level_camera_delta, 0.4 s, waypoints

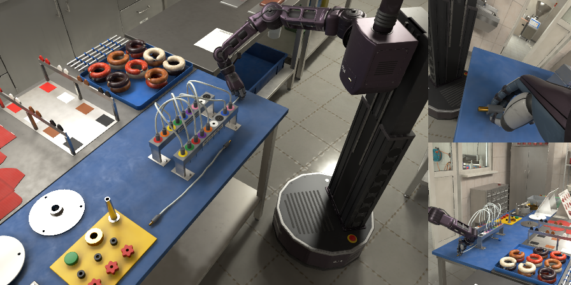R 121 1064 1290, 22 97 11, 43 0 -90, 11, tips 12 28 104, 21 49 106, 5 56 104, -8 34 48, -18 34 43. Base. Camera 1077, 0 73 68, 100 0 0

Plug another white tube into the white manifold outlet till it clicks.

R534498480500504500489t504516495i497489496m500494499r500501499l500500500 B500500500
